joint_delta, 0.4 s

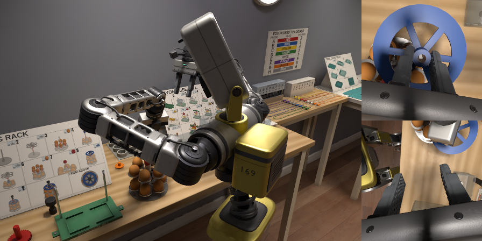R joints 114 42 -63 111 -52 101 -3, 304 -98 1273, 1 34 -94, 100 -4 0, 51. L joints 110 19 -97 110 -89 74 62, 402 -18 1082, 27 -16 -95, -50 -87 0, 23. Torso joints 456. Base. Camera -304 738 1617, 54 -73 -41, -80 -59 0

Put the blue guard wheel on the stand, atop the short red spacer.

L525619522682518516535478 B500500500
